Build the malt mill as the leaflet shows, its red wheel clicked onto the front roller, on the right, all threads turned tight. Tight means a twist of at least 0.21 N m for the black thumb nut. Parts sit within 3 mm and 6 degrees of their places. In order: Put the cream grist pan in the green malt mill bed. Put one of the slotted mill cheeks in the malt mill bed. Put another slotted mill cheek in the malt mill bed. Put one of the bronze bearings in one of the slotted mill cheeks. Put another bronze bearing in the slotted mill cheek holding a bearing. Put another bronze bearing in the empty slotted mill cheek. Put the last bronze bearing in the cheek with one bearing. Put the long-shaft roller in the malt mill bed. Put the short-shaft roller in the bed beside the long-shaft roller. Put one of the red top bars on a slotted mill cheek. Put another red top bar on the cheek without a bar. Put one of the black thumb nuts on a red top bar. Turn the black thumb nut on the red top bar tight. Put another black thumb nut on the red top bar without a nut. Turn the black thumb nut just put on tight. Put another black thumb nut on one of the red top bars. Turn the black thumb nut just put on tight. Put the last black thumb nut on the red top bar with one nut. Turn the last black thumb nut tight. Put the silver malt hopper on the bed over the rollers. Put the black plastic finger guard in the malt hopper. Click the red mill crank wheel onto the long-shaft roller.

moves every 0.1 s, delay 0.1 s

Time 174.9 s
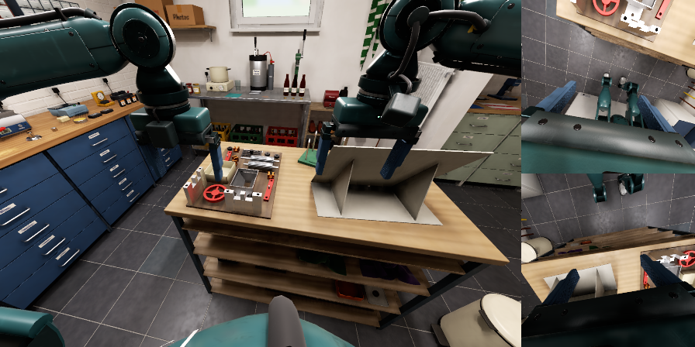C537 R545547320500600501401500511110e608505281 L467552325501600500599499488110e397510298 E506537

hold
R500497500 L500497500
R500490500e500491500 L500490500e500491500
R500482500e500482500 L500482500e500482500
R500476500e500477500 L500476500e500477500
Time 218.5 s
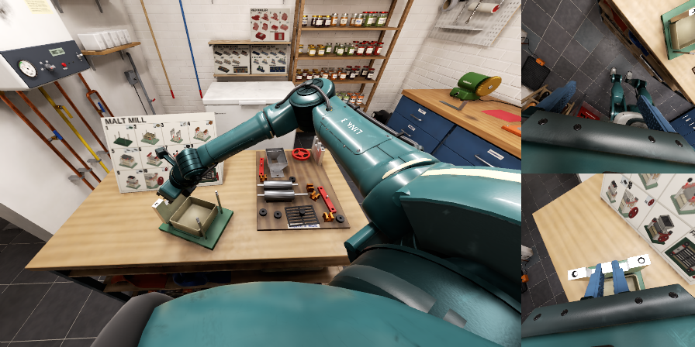C542 R428607347439577522534500594016e529534344 L408548257500600500586500552110e376519194 E468543

R500510499e497506500
R501507499
hold
hold
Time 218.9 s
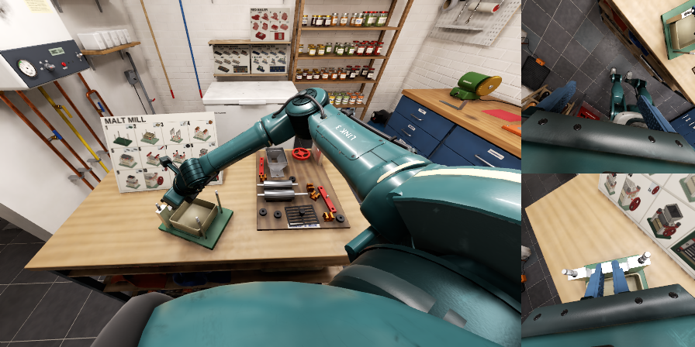C542 R428613347439576522534500594016e528538344 L408547257500600500586500552110e376519194 E468543

hold
R500500500501500500510
hold
hold
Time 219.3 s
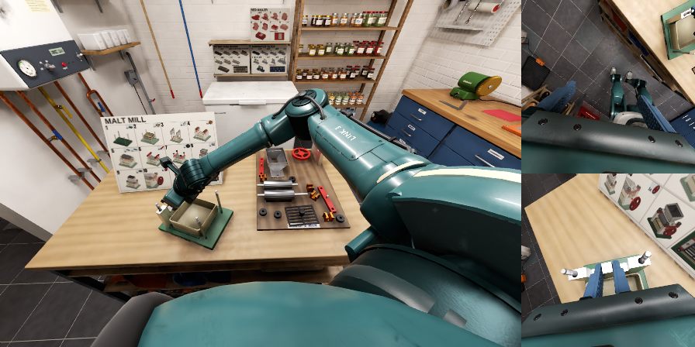C542 R428613347439576522534500594022e528538344 L408547257500600500586500552110e376519194 E468543

hold
R501501500
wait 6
R500500501
hold
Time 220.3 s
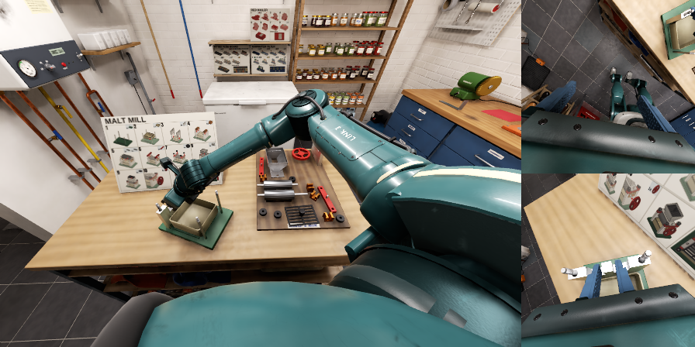C542 R428613347439576522534499594026e528538344 L408547257500600500586500552110e376519194 E468543

hold
hold
R500493500
R500485500
R502477501499501500500
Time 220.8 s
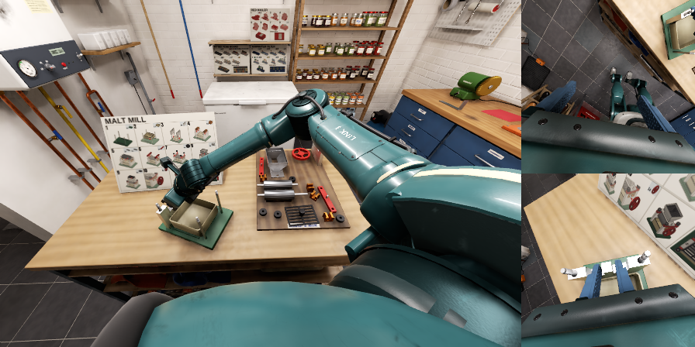C542 R428612347439576522534499594026e528538344 L408548257500600500586500552110e376519194 E468543

R507472503499502499507
R520468509498504499500e520473502
R535469514497506498500e533473503
R547477520497508497500e544481503
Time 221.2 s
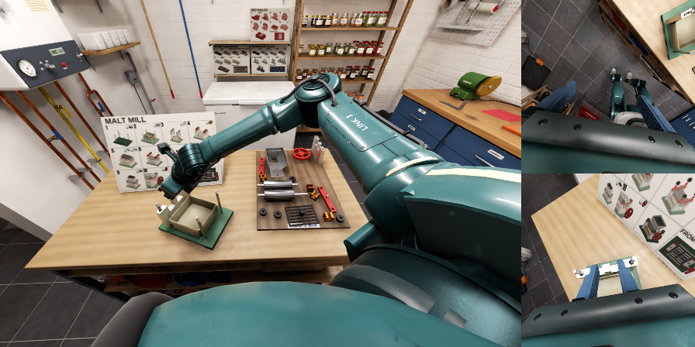C542 R433601349441577523537501593033e534529344 L408547257500600500586500552110e376519194 E468543

R555486523497510497500e549488501
R559495524496511497500e551493498
R559500525496512497500e550497495
R559503526496513496500e546501493
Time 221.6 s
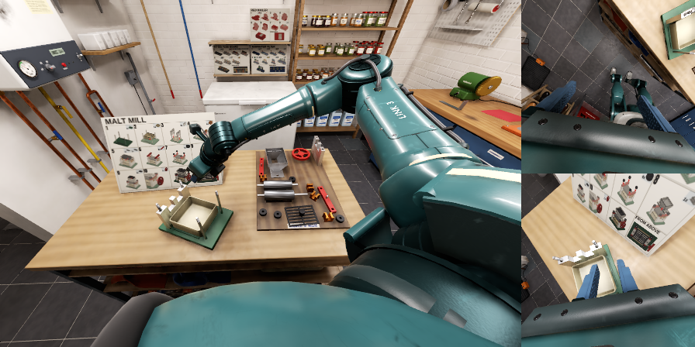C542 R455594358447580527550503587033e554524345 L408548257500600500586500552110e376519194 E468543

R560504527496514496500e545501490
R559504528496514497500e542503488
R557504530496515497500e538505487
R556503532497515496500e534510487
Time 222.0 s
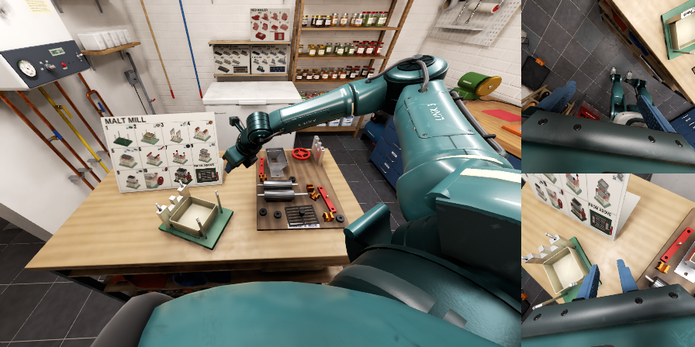C542 R480595369457584532566506575033e574524340 L408548257500600500586500552110e376519194 E468543

R555503533498515496500e533514486
R555504534498516497500e529512486
R554503535498516498500e523507487
R553502536499516497500e518505489
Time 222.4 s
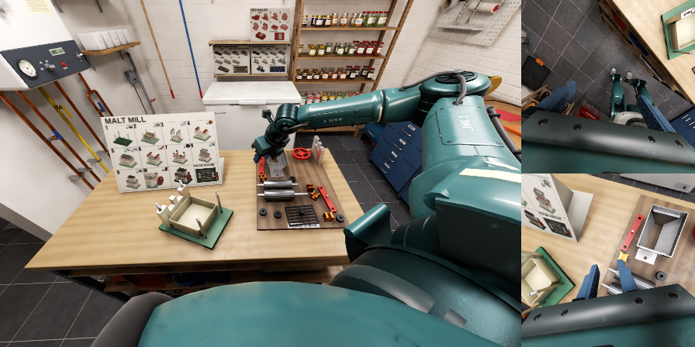C542 R504596383468587537582505557033e588529334 L408547257500600500586500552110e376519194 E468543

R553502536499515497500e512504492
R552502537499515498500e510503493
R551502538500515498500e506503496
R551503538501514498500e503502498
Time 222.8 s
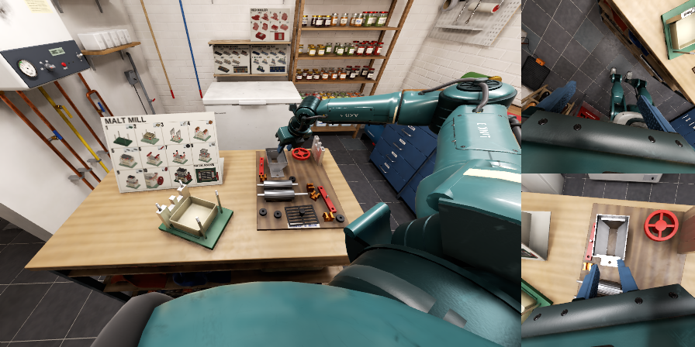C542 R527597399480589541593504537033e594530330 L408547257500600500586500552110e376519194 E468543

R550502539501513498500
R550503539501512498500
R550504538501512499500
R548506537501511499500
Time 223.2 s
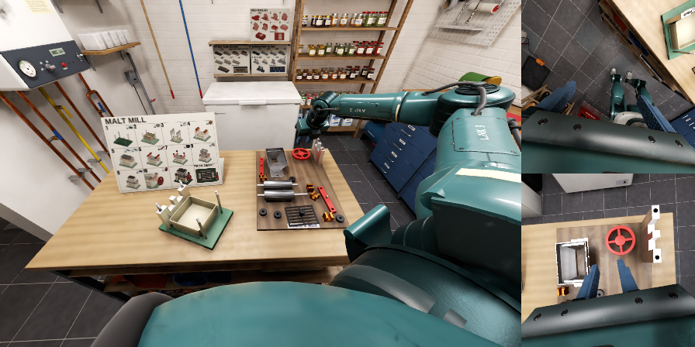C542 R549599416490589544598501518033e594532330 L408548257500600500586500552110e376519194 E468543

R545507534502509499500
R535510528502506499500
R525514520501504499500
R512514510
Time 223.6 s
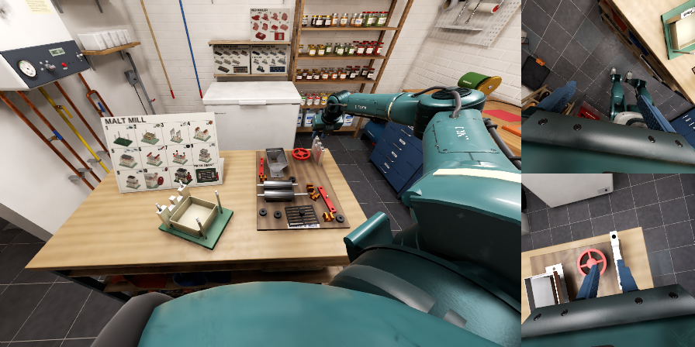C542 R569602430497589546600501505033e589535334 L408548257500600500586500552110e376519194 E468543

R503512503
R500507501
hold
hold
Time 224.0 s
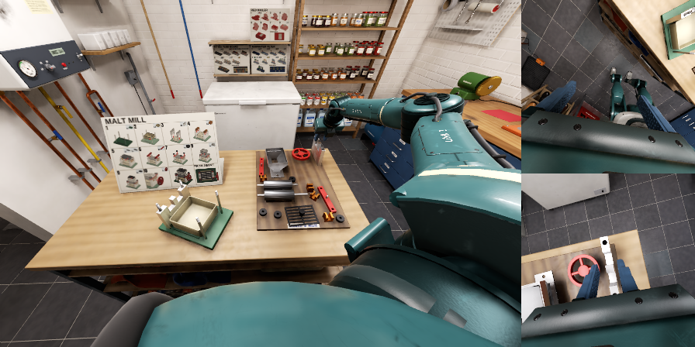C542 R572607432499588547600500503033e586538336 L408548257500600500586500552110e376519194 E468543

hold
R500507500501501501500
R500515500
R500518500
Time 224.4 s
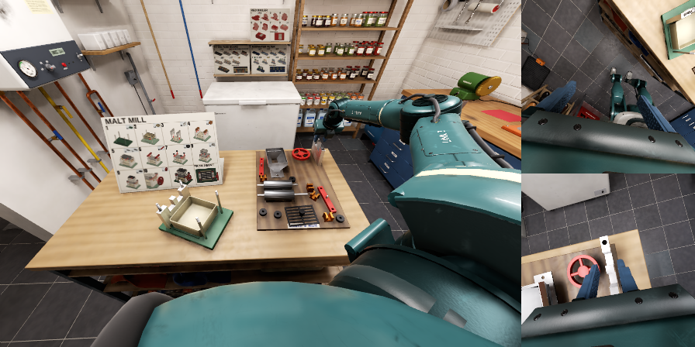C542 R572609433498588547600501502033e586538336 L408548257500600500586500552110e376519194 E468543

R500517500501500500500
R500515500
R500511500
R500506500
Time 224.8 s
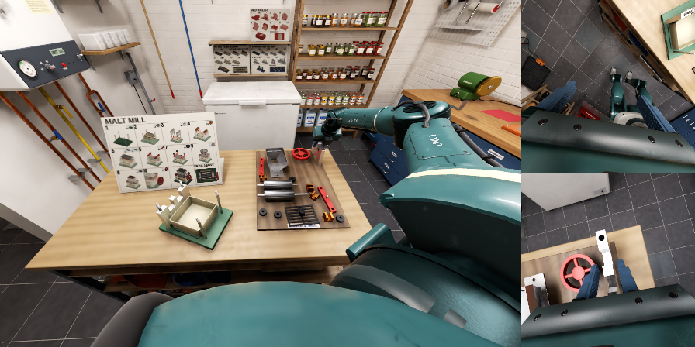C542 R572616433498588548600501502033e584541337 L408548257500600500586500552110e376519194 E468543

hold
hold
R500500500500500500468
hold
hold
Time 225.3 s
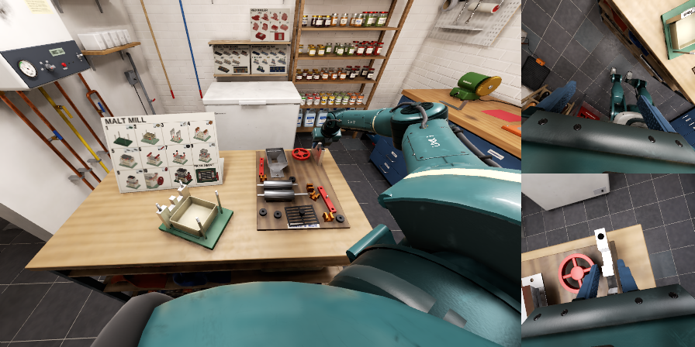C542 R572617433498588548600501502033e584542337 L408548257500600500586500552110e376519194 E468543

hold
hold
hold
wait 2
R499493500
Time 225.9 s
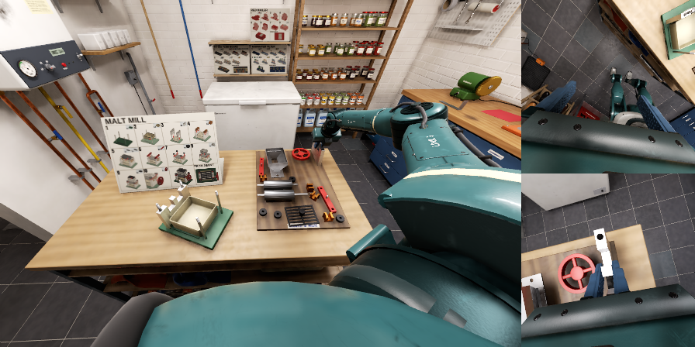C542 R572617433498588548600501502016e584542337 L408548257500600500586500552110e376519194 E468543

R499485499e504488499
R497474497500501500500e508483496
R492467492500502500500
R481464484500502501500
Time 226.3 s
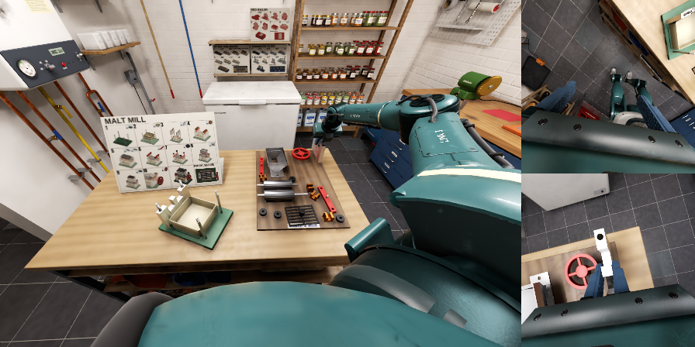C542 R571610431499588548600500501016e586538336 L408548257500600500586500552110e376519194 E468543

R471465475500502501500
R463470468500503500500e517493489
R459475464500504500500e512497492
R457481463500504500500e506495495
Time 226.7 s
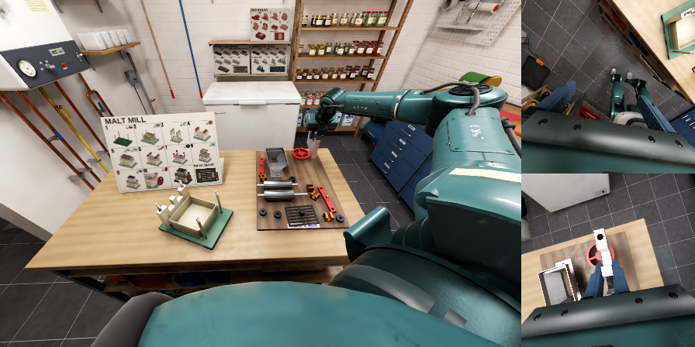C542 R558596420501588547600501497016e593532331 L408548257500600500586500552110e376519194 E468543

R456484462500504500500e500492499
R455488461500504500500
R454489461500505501500
R454490460499505501500
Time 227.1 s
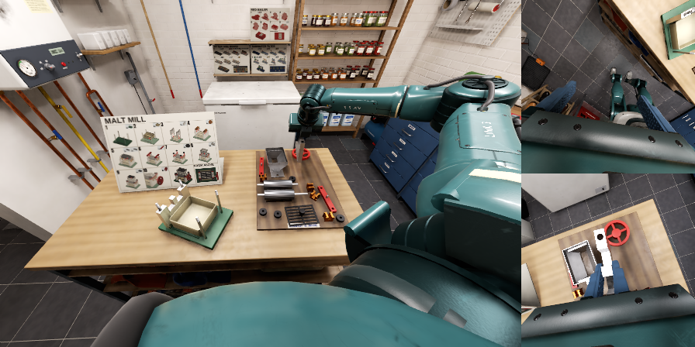C542 R539590404504588548600501491016e594529330 L408547257500600500586500552110e376519194 E468543

R454490460499505500500
R454491460500505500500e474487514
R454492460500505500500e469486515
R455491460500505500500e465488515
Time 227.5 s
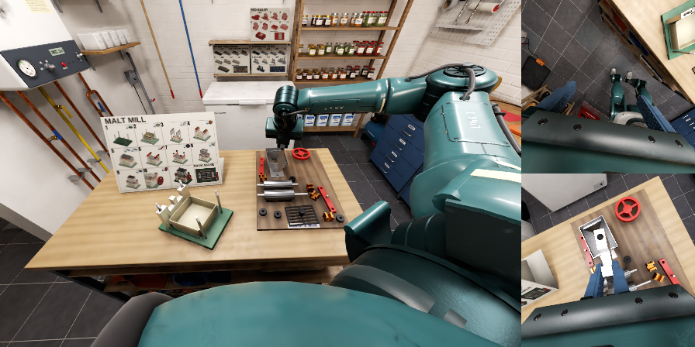C542 R520586387507588547599501483016e586526334 L408548257500600500586500552110e376519194 E468543

R455491459499505500500e462488514
R455491460500504500500e458486512
R455491460500504500500e454486510
R455491460500504500500e451489508
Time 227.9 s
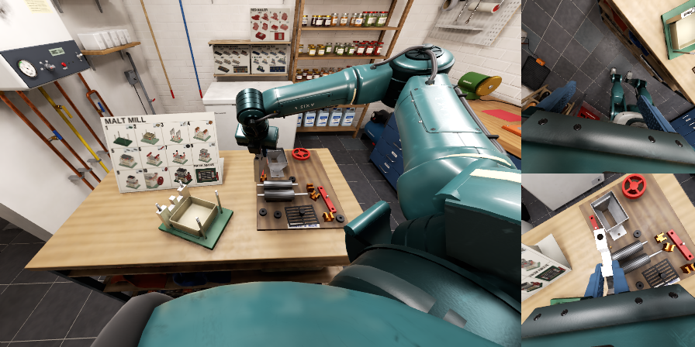C542 R500583369511588546597501476016e570520341 L408548257500600500586500552110e376519194 E468543

R455491460500505500500e447487504
R455492460500504500500e445485499
R456492461500503501500e446488495
R457494462500503501500e449493493
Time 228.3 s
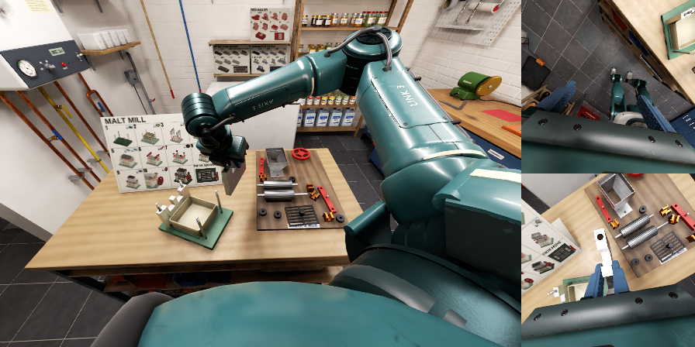C542 R481580352514588545595501470016e547514343 L408548257500600500586500552110e376519194 E468543

R460497464500503500500e450497490
R466500470500502500500e458500490
R474502477e468502491
R486506486e480503494
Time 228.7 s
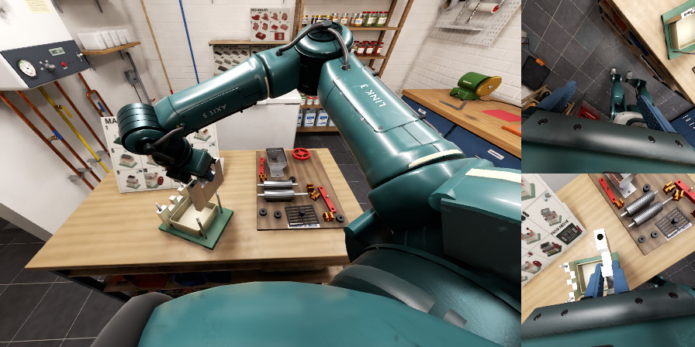C542 R465579338516588544594501466016e527513339 L408548257500600500586500552110e376519194 E468543

R494508493500500500500
hold
R500501500
R500499500
